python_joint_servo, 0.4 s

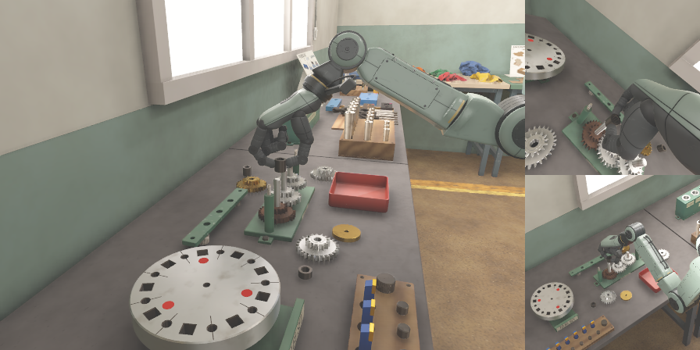R joints 0 11 106 15 -81 -14, 629 78 126, 0 9 -100, 95 30 3, 9, tips 22 36 129, 24 73 131, 8 54 76, -14 52 67. Torso joints 743. Base. Camera 417 767 395, 32 -87 -37, -94 -34 -1
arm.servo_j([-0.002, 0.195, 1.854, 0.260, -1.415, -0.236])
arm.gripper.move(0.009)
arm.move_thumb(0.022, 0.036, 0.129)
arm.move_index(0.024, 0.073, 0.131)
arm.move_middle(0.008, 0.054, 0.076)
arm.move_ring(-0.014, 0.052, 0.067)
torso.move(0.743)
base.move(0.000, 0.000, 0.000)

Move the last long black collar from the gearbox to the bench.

arm.servo_j([0.047, 0.011, 2.003, 0.238, -1.377, -0.209])
arm.gripper.move(0.000)
arm.move_thumb(0.022, 0.040, 0.127)
arm.move_index(0.025, 0.067, 0.128)
arm.move_middle(0.008, 0.053, 0.076)
